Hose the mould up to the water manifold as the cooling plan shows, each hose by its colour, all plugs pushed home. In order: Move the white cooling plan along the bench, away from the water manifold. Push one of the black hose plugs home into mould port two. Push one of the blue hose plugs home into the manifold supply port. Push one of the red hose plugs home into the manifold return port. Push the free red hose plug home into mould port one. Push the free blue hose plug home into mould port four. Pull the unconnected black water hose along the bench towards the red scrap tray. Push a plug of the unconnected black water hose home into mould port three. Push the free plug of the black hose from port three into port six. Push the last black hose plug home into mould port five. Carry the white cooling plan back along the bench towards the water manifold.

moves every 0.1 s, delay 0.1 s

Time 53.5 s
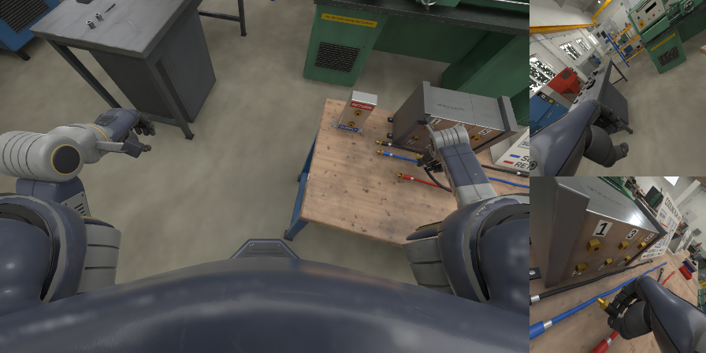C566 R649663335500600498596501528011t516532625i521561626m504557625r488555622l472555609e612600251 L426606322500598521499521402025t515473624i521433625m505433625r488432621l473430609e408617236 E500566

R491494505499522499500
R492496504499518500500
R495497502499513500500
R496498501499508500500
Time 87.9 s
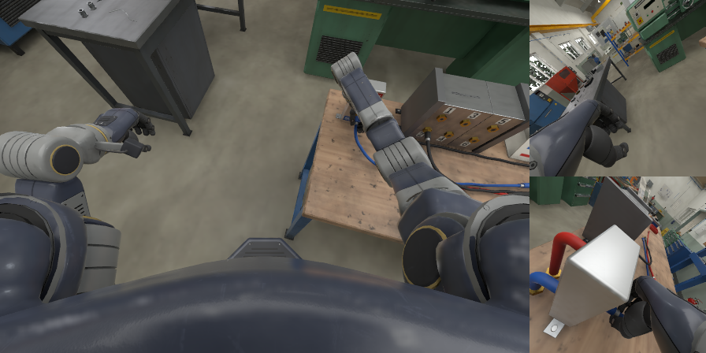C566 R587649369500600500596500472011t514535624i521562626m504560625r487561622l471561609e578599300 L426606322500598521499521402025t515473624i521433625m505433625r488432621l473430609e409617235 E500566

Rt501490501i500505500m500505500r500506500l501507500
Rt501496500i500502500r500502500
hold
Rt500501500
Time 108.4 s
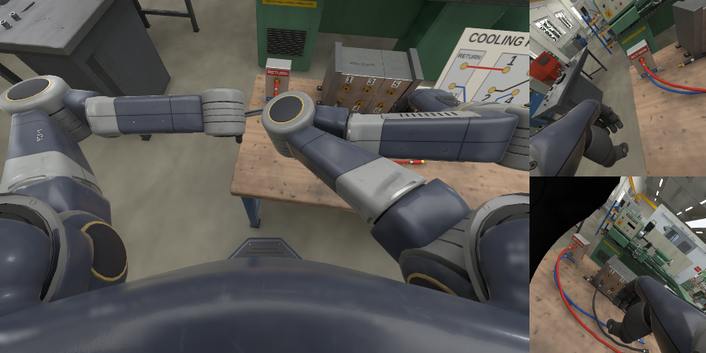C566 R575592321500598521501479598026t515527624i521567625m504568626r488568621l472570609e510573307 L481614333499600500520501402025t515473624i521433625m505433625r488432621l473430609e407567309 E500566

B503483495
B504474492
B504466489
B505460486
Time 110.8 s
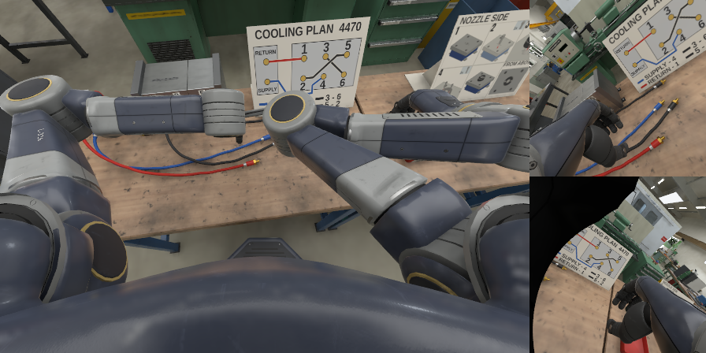C566 R576592320500598521501479598026t515527624i521567625m504568626r488568621l472570609e512573306 L482614332499600500520500402025t515473624i521433625m505433625r488432621l473430609e409567309 E500566

hold
hold
hold
hold
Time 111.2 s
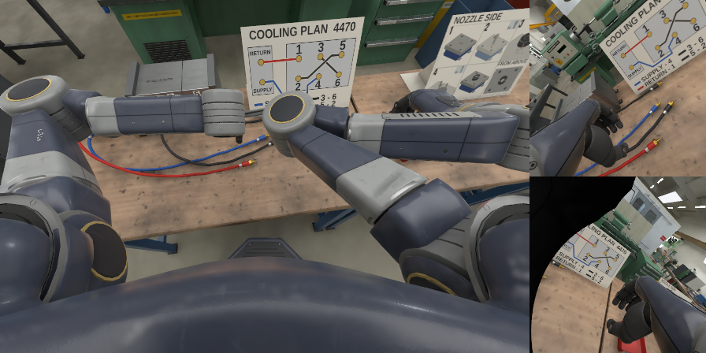C566 R576592320500598521501479598026t515527624i521567625m504568626r488568621l472570609e513573306 L482614332500600500520500402025t515473624i521433625m505433625r488432621l473430609e410567309 E500566

hold
hold
R502498499
R504495500502501498500
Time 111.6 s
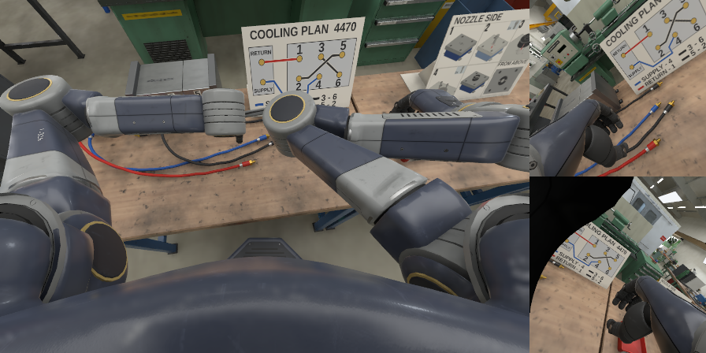C566 R576592320500598521501479598026t515527624i521567625m504568626r488568621l472570609e514573306 L483614332500600500520500402025t515473624i521433625m505433625r488432621l473430609e410567309 E500566

R508491503504502496500e504505501
R513486506506503495500e507508503
R518481508508504494500e511509505
R521476509509505492500e516510504
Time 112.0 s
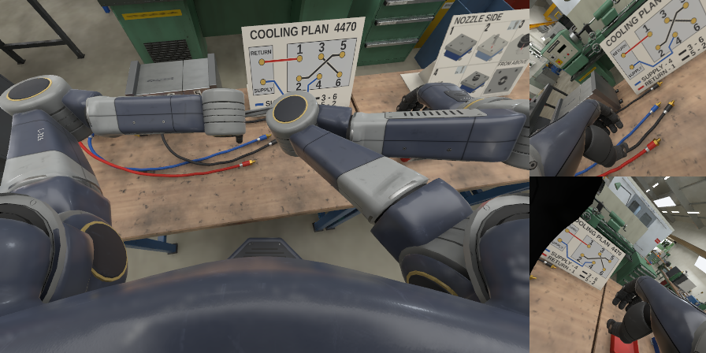C566 R579589322504597524502475597026t515527624i521567625m504568626r488568621l472570609e516574307 L483614332500600500520500402025t515473624i521433625m505433625r488432621l473430609e410567309 E500566

R522471509511505491500e517513505
R522466510513505489500e521514504
R521462510514504488500e522516505
R518458511515503487500e525517503
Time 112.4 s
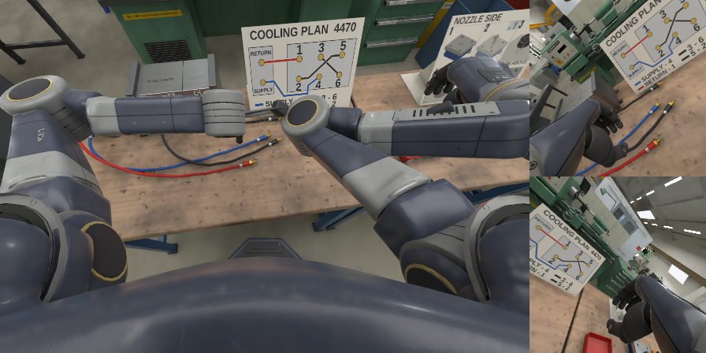C566 R588578326518591537505461592026t515527624i521567625m504568626r488568621l472570609e524580310 L483614332500600500520500402025t515473624i521433625m505433625r488432621l473430609e410567309 E500566

R514454511515501486500e528519503
R508453510515499485500e533520500
R501454511515497485500e535522497
R492458512513494486500e536522494
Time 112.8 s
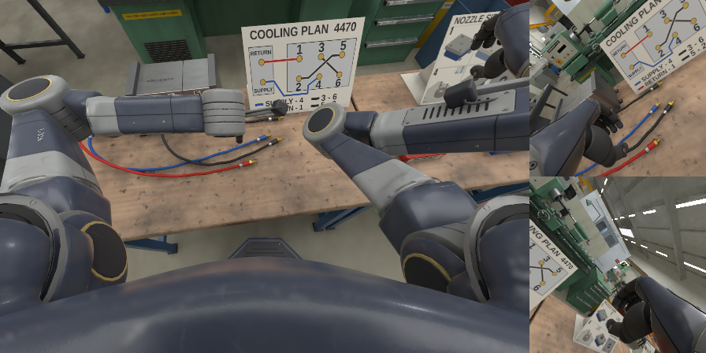C566 R596556333539573556496440580026t515527624i521567625m504568626r488568621l472570609e537586311 L483614332500600500520500402025t515473624i521433625m505433625r488432621l473430609e410567309 E500566

R484463512511491487500e537522492
R477470512510489489500e538521489
R473479512507488492500e540521486
R472488511504488496500e541519483
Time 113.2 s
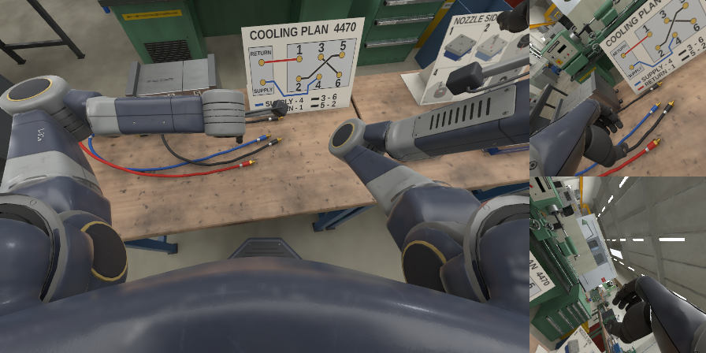C566 R590539339544554572475431568026t515527624i521567625m504568626r488568621l472570609e554595308 L483614332500600500520500402025t515473624i521433625m505433625r488432621l473430609e410567309 E500566

R475496509501489500500e542516481
R480502506499491503500e544512478
R486506504497494506500e544508477
R491509503495497508500e544504476
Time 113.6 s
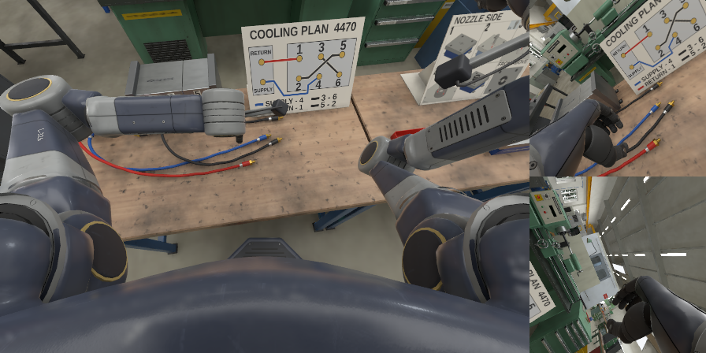C566 R580536344535552578464430562026t515527624i521567625m504568626r488568621l472570609e572600301 L483614332500600500520500402025t515473624i521433625m505433625r488432621l473430609e410567309 E500566

R494511503494498508500e543500475
R497512502493498506500e542496473
R499515502492498505500e540493472
R501518502491498505500e538492470
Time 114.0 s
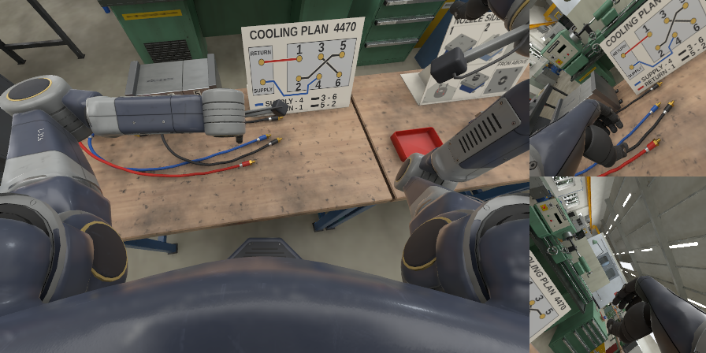C566 R576541346526561575468432566026t515527624i521567625m504568626r488568621l472570609e591600290 L482614332500600500520500402025t515473624i521433625m505433625r488432621l473430609e410567309 E500566

R503522501489499504500e535490469
R505525499488500504500e532488467
R508527498487501505500e529488466
R510529496486502507500e526488466
